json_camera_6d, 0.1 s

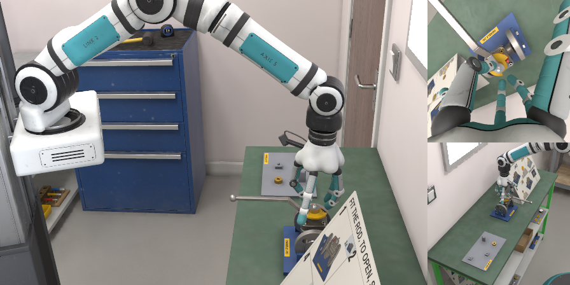R 233 129 1148, -1 89 45, 99 6 -10, 38, tips 0 -20 146, 113 -37 129, 11 29 150, -11 29 150, -111 -36 131. Camera 1640, -5 -90 -44
{"arm": {"position": [0.233, 0.129, 1.148], "rotation": [0.118, -0.443, 0.889, 0.993, 0.059, -0.103], "gripper": 0.038, "thumb": [0.000, -0.020, 0.146], "index": [0.113, -0.037, 0.129], "middle": [0.011, 0.029, 0.150], "ring": [-0.011, 0.029, 0.150], "little": [-0.111, -0.036, 0.131]}}

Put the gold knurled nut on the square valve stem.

{"arm": {"position": [0.231, 0.105, 1.136], "rotation": [0.127, -0.440, 0.889, 0.991, 0.025, -0.130], "gripper": 0.046, "thumb": [0.000, -0.029, 0.146], "index": [0.113, -0.036, 0.129], "middle": [0.017, 0.025, 0.147], "ring": [-0.017, 0.026, 0.147], "little": [-0.112, -0.037, 0.129]}}
